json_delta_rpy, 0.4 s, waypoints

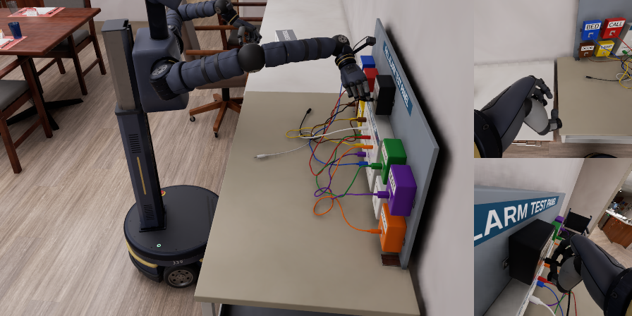R 722 -456 271, 33 -35 -88, -20 -93 30, 0, tips 15 35 106, 18 57 109, 7 45 63, -10 43 57, -22 42 51. L 435 252 225, 4 -50 -87, -100 -7 0, 13, tips 17 -27 107, 17 -67 107, 6 -43 74, -10 -40 66, -21 -39 59. Base. Camera 173 -1664 941, 7 82 -57, 99 -12 -4

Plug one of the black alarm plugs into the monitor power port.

{"right": {"position": {"x": 12.4, "y": -3.2, "z": -1.1}, "rotation": {"roll": 0.0, "pitch": -0.1, "yaw": 0.1}, "thumb": {"thumb_x": 7.8, "thumb_y": 32.1, "thumb_z": -25.9}, "index": {"index_x": 9.1, "index_y": -31.6, "index_z": -32.1}, "middle": {"middle_x": 0.0, "middle_y": 0.0, "middle_z": -1.0}, "ring": {"ring_x": -0.1, "ring_y": 0.2, "ring_z": -0.4}, "little": {"little_x": 0.5, "little_y": -0.7, "little_z": 0.2}}, "left": {"position": {"x": 1.9, "y": -0.6, "z": -0.8}, "rotation": {"roll": 0.0, "pitch": 0.1, "yaw": 0.0}, "thumb": {"thumb_x": -0.1, "thumb_y": 0.0, "thumb_z": 0.0}, "index": {"index_x": -0.1, "index_y": -0.1, "index_z": 0.0}, "middle": {"middle_x": -0.1, "middle_y": 0.0, "middle_z": 0.1}, "little": {"little_x": -0.5, "little_y": 0.7, "little_z": -0.7}}, "base": {"forward": 0.1, "left": 0.0, "turn_left": 0.0}}
